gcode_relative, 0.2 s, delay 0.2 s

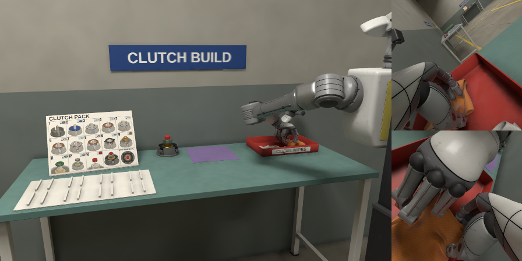R 772 5 38, 9 -24 -97, 0 97 -24, 34, tips 15 26 134, 26 76 136, 7 76 135, -11 44 72. L 679 18 44, 7 -24 -97, 0 97 -24, 34, tips 14 -26 134, 26 -76 135, 7 -76 135, -11 -44 71. Base. Camera -885 984 564, 94 -23 -25, -24 -97 0

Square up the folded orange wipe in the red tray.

T1 G91 G1 X-0.2 Y3.0 Z-0.2
T2 G91 G1 X-0.1 Y4.0 Z0.0 A0.0 B0.0 C0.0 S33.6
